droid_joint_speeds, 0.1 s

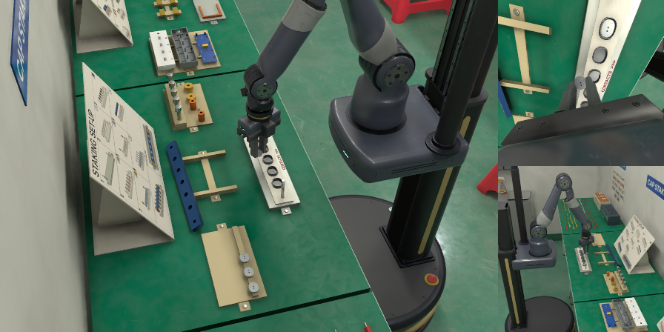R joints -2 35 114 1 30 63, 396 12 869, 1 1 -100, -89 -46 -2, 20. Torso joints 526. Base. Camera 698 1082 1925, -18 -68 -71, -97 25 0

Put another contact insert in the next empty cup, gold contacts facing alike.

[0.46, -0.10, 0.29, -0.01, -0.25, 1.01, 1.00, 0.000, 0.000, 0.000, 0.00]
